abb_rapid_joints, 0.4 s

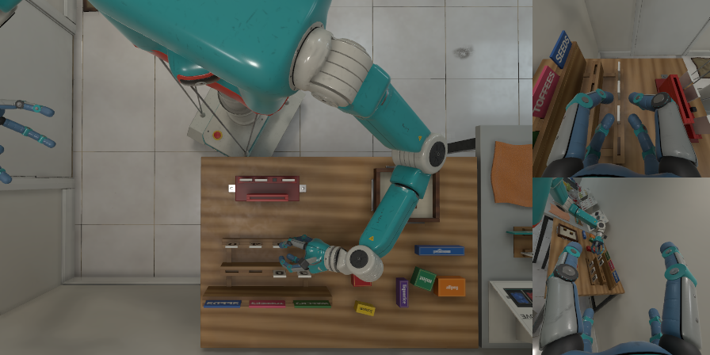R joints 35 47 -5 118 115 -62 64, 406 -145 454, 10 98 -15, 99 -12 -10, 126, tips 0 -73 123, 72 0 123, 0 72 123, -72 0 123. L joints -6 55 9 103 -80 71 -107, 389 400 161, 38 -68 -62, -41 -73 55, 33, tips 0 23 123, 23 0 123, 0 -23 123, -23 0 123. Torso joints 511. Base. Camera 253 265 1048, -1 -1 -100, -49 87 0
T_ROB_R: MoveAbsJ [34.6,47.5,-4.6,118.2,114.9,-62.3,64.3], vmax, fine, tool0;
T_ROB_R: g_MoveTo 126.1;
T_ROB_R: Set_thumb [0.0,-72.6,123.2];
T_ROB_R: Set_index [72.4,0.0,123.3];
T_ROB_R: Set_middle [0.0,72.4,123.3];
T_ROB_R: Set_ring [-72.4,0.0,123.3];
T_ROB_L: MoveAbsJ [-6.4,54.7,9.0,103.0,-79.9,70.7,-107.4], vmax, fine, tool0;
T_ROB_L: g_MoveTo 32.8;
T_ROB_L: Set_thumb [0.0,23.1,122.9];
T_ROB_L: Set_index [23.3,0.0,123.0];
T_ROB_L: Set_middle [0.0,-23.2,122.9];
T_ROB_L: Set_ring [-23.4,0.0,122.7];
Set_torso [510.7];
Set_base [0.0,0.0,0.0];

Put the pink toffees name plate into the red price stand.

T_ROB_R: MoveAbsJ [34.6,47.4,-4.6,118.1,115.0,-62.3,64.3], vmax, fine, tool0;
T_ROB_L: MoveAbsJ [13.9,54.5,1.8,79.7,-81.0,77.6,-113.2], vmax, fine, tool0;
T_ROB_L: g_MoveTo 32.4;
T_ROB_L: Set_thumb [0.0,22.9,122.8];
T_ROB_L: Set_index [23.6,0.0,123.5];
T_ROB_L: Set_middle [0.0,-23.7,123.6];
T_ROB_L: Set_ring [-23.6,0.0,122.7];
Set_base [-0.1,0.0,0.0];
